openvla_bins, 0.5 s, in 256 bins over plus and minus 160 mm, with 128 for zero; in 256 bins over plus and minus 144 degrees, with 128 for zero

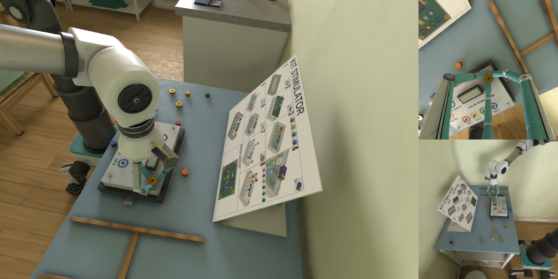R -142 103 525, -8 62 78, -94 21 -26, 18, tips 0 -15 198, 14 8 199, -13 8 199. Base. Camera 557, 8 -62 -78

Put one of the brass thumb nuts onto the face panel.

127 129 130 128 128 128 5 128 128 128 128 128 128 128 128 128 128 128 128
